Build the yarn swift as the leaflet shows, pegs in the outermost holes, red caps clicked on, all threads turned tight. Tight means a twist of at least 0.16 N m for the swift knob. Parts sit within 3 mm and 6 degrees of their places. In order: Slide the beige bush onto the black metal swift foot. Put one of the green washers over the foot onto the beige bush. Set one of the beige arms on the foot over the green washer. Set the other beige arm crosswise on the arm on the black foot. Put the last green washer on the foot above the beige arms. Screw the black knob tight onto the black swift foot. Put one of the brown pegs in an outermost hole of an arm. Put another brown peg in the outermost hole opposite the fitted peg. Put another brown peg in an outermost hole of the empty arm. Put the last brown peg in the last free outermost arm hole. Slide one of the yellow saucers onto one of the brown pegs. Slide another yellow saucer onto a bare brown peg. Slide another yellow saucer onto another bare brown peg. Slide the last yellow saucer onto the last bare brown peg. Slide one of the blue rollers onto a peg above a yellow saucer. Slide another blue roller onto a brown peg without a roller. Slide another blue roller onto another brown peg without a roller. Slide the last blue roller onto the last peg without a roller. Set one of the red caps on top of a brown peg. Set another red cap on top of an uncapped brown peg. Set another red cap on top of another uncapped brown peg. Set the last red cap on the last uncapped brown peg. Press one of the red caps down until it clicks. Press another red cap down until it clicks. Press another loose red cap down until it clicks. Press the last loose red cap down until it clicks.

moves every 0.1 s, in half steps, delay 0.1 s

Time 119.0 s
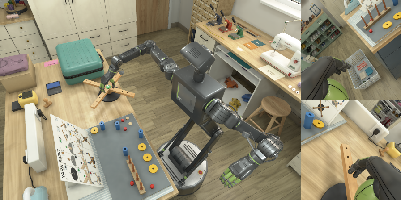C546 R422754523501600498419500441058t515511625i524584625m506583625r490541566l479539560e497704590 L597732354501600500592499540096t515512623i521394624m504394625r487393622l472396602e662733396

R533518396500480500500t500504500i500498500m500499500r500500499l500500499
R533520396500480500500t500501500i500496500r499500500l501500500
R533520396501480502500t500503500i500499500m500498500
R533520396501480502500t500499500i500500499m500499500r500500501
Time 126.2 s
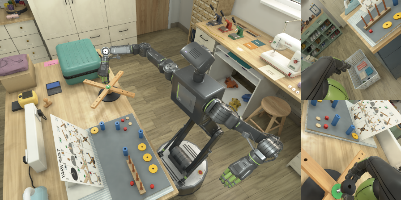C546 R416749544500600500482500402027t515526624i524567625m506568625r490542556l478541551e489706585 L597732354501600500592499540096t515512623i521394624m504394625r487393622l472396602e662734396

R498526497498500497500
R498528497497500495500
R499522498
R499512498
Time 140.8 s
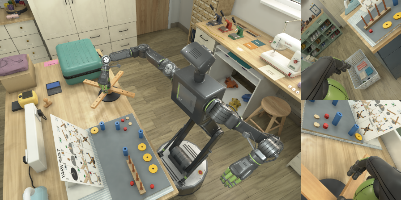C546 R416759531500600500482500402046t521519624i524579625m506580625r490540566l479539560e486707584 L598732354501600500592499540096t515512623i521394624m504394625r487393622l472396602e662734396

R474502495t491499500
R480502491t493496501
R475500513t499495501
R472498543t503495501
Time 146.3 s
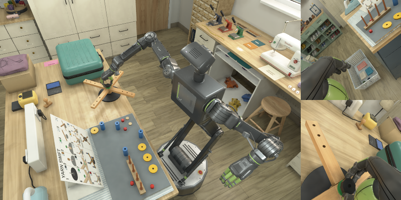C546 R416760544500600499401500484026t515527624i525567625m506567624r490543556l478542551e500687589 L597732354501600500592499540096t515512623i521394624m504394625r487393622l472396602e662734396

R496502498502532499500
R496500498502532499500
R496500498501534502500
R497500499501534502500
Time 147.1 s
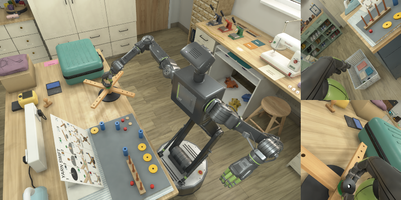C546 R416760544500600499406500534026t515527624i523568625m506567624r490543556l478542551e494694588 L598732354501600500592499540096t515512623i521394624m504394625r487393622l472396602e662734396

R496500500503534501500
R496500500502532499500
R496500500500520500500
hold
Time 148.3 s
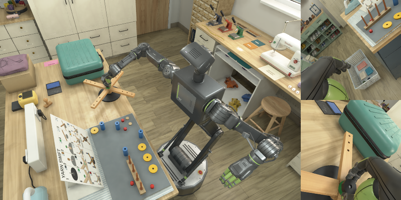C546 R416760543500600500423500564025t516527624i523567625m506568625r490543556l478542551e487705584 L597732354501600500592499540096t515512623i521394624m504394625r487393622l472396602e662734396

hold
R500500504t503521493i499490497m500490496
R500500507t499500500i500500501m500499500
Rt500498500i500502500m500502500
R500500504501494502500t500497500i499504500m500504500
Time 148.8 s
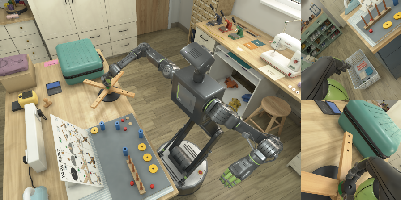C546 R416760544500600500423500564028t516524624i524567625m506568625r490543556l478542551e487705584 L597732354501600500592499540096t515512623i521394624m504394625r487393622l472396602e662734396

R499500503500460500500t500490499i500511499m500511500r500499502l500499501
R499500503502426499500t499488499i500513500r500497503l501498505
R501498502501410497500t498489500i501507501r500498506l500499504
R502498499499408498500t499497500r500499504l501498504
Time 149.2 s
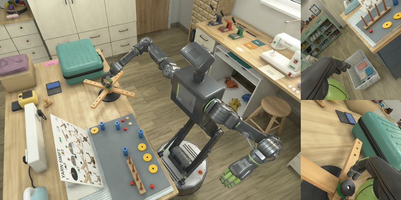C546 R416760544501600501403501524052t516512624i523580625m506579625r490540560l478540554e495692588 L597732354501600500592499540096t515512623i521394624m504394625r487393622l472396602e662734396

R499496498497420499500t499501500i500499500l500499504
R499496498498430501500r500500502l501499504
R499498498500436500500t500502501r500500502
R497498499500440500500r500500502
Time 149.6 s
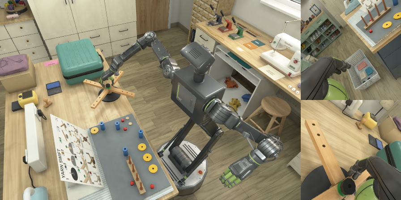C546 R416760544500600500403500476051t515513624i523579625m506580625r490540563l479539558e500686588 L597732354501600500592499540096t515512623i521394624m504394625r487393622l472396602e662734396

R497500499500442500500r500500502
R500500500499442498500r500500502
R500500500499436498500
R501498497499426498500
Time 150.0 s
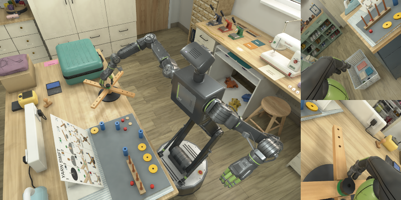C546 R416760545501600500423501437050t515514625i523579625m506580625r490540565l479539559e500690590 L597732354501600500592499540096t515512623i521394624m504394625r487393622l472396602e662734396

R501498497500418500500
R499498498500412500500
R499500498499428498500
R501500497499462498500
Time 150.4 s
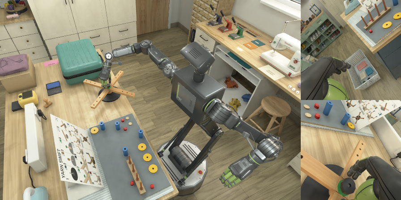C546 R416759544500600500473500404050t515514625i523579625m506580625r490540566l479539559e492702587 L597732354501600500592499540096t515512623i521394624m504394625r487393622l472396602e662734396

hold
hold
hold
hold
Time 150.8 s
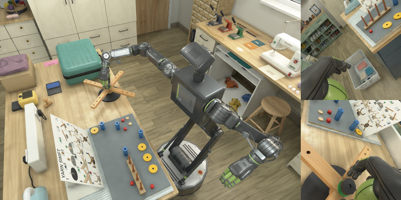C546 R416759544500600500483500402050t515514625i523579625m506580625r490540566l479539559e489705585 L597732354501600500592499540096t515512623i521394624m504394625r487393622l472396602e662734396

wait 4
R500500500
hold
hold
hold
Rt500505499i500495500m500496500
R501498497
Rt500505499i500495500m500496500
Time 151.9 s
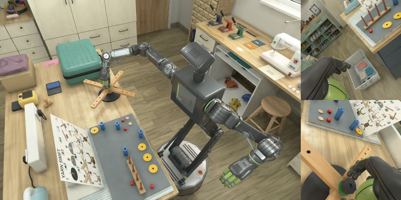C546 R416760544500600500482500402046t515517624i523576625m506578625r490540566l479539559e489705585 L597732354501600500592499540096t515512623i521394624m504394625r487393622l472396602e662734396

Rt500504500i500496500m500496500
Ri500496500m500496500
Rt500503500i500496500m500496500
Rt500503500i500501500m500496500
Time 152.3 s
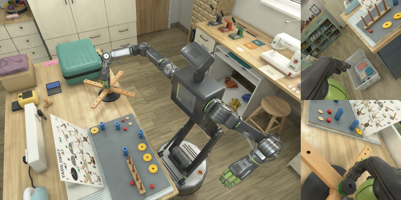C546 R416760544500600500482500402035t515521624i524571625m506572625r490540566l479539559e489705585 L597732354501600500592499540096t515512623i521394624m504394625r487393622l472396602e662734396

R499498498501502502500t500503500i500501500m500496500
R500502500501514502500t500503500m500501500
R500504500500526500500t500503500
R502502499500530500500t500503500
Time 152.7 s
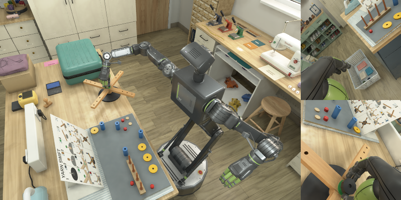C546 R416760544500600500475500403033t516524624i524572625m506571625r490540566l479539559e490704586 L597732354501600500592499540096t515512623i521394624m504394625r487393622l472396602e662734396

R501500497500532500500t500503500
R499498498500532500500t500506499i500497500m500497500
R499498498500532500500t502521494i499489498m500489497r500500498l500501498
R501498497501532502500t504533486i498482495m499483494r500500497l501500497
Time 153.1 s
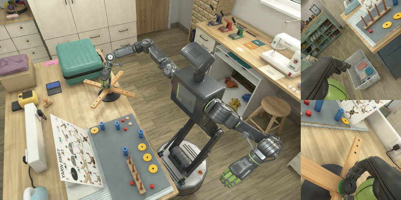C546 R416760545500600500453500412029t514527624i524571625m506571625r490540566l479539559e494699588 L597732354501600500592499540096t515512623i521394624m504394625r487393622l472396602e662734396

R500498496501532502500m499486494r500500497l501500497
R498498497498532501500t508535485i498483495m499484494r500500497l501500497
R498496497498532501500t510536483i498482494m500483493r500500497
R497496499501532502500t512536483r500500497l500500498
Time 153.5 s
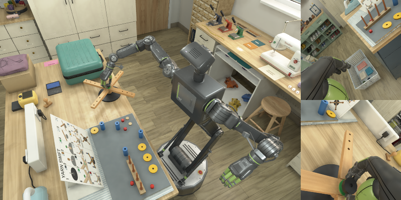C546 R416761544500600499433500426025t508529623i525568625m506569624r490540562l479539555e498695590 L597732354501600500592499540096t515512623i521394624m504394625r487393622l472396602e662734396

R499500498500494500500t514536484r500500497l500500498
hold
Rt515536483i496484495r500501498l500501498
hold
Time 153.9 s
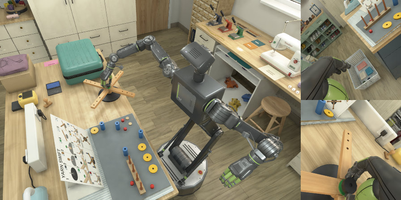C546 R416761544500600499433499425025t510529623i525568625m507569624r490540558l479539553e498694590 L597732354501600500592499540096t515512623i521394624m504394625r487393622l472396602e662734396

hold
R500500496500504500500t514536483i496482494r499501499l500501499
R500500496500508500500
Rt515536483r500501499l500501499
hold
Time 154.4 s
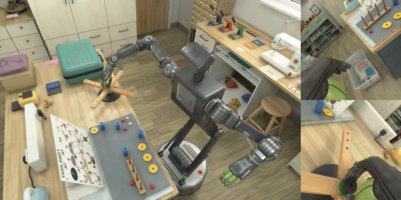C546 R416761544500600499431499427025t510529623i525569625m507569624r490541557l478541551e499694590 L597732354501600500592499540096t515512623i521394624m504394625r487393622l472396602e662734396

Rt516537482m498482493r500502499
hold
hold
Rt509520494i498490498m500491497
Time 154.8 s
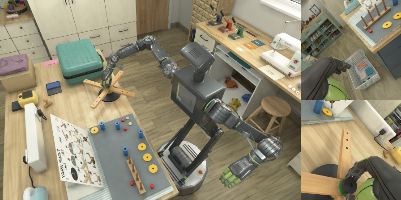C546 R416761544500600499431499427025t511529623i524569625m506569624r490543556l478541551e499694590 L597732354501600500592499540096t515512623i521394624m504394625r487393622l472396602e662734396

Rt499500500i501500500m501500500r500499500
Rt499498500i500502500m501502500
Rt499497500i500504500m500504500
R499502498500502500500t502488500i500511500m500511500r500499502l500499501
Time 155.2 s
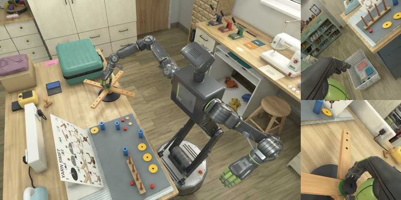C546 R416761544500600499431499428029t510526624i525570625m507570625r490542556l478541551e499694590 L597732354501600500592499540096t515512623i521394624m504394625r487393622l472396602e662734396

Rt504486500i500509500m500511500r500497503l500498505
Rt505489500i499505500m500505500r500499506l500499504
Rt503497500r500499504
Rt502501501r500500503l501500502
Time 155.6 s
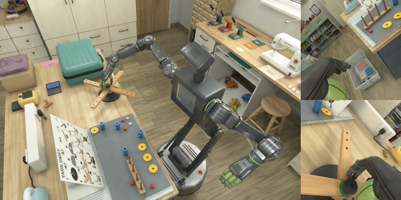C546 R416761544500600499431499428052t513513624i524580625m507581625r490540560l478540554e499694590 L597732354501600500592499540096t515512623i521394624m504394625r487393622l472396602e662734396

Rm500499501r500500502
R499490498r500500502l500500502
R499476498r500500502l500500502
R499460498r500500502
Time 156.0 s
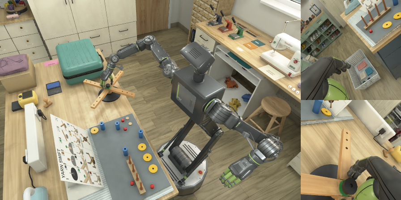C546 R416760544500600499431499428050t515514625i524579625m506579626r490540563l478540557e499693590 L597732354501600500592499540096t515512623i521394624m504394625r487393622l472396602e662734396

R500446500r500500502l500500502
R500452500
R501476497
Rl501499501
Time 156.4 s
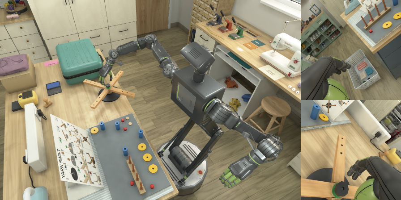C546 R416751544500600499430499428050t515514625i524579625m506579626r490540566l478540559e500692590 L597732354501600500592499540096t515512623i521394624m504394625r487393622l472396602e662734396

R499500498
hold
B500502505
B502508519
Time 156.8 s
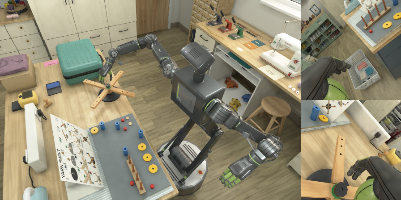C546 R416750544500600499431499428050t515514625i524579625m506579626r490540566l479539560e500692590 L597732354501600500592499540096t515512623i521394624m504394625r487393622l472396602e662734396

B503515536
R502496492502500499500 B504519544
B504517540
B503510524
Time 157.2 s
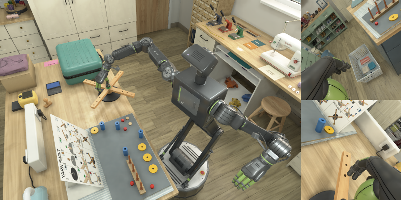C546 R413750521500600500439500421050t515514625i524579625m506579626r490540566l479539560e493691578 L613732351501600500587499550096t515512623i521394624m504394625r487393622l472396602e672734399

hold
hold
hold
hold
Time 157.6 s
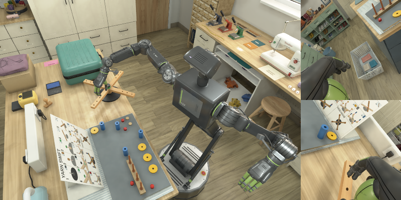C546 R412750516500600500441500420050t515514625i524579625m506579626r490540566l479539560e489692572 L617732351501600500586499552096t515512623i521394624m504394625r487393622l472396602e676734401

hold
hold
hold
hold
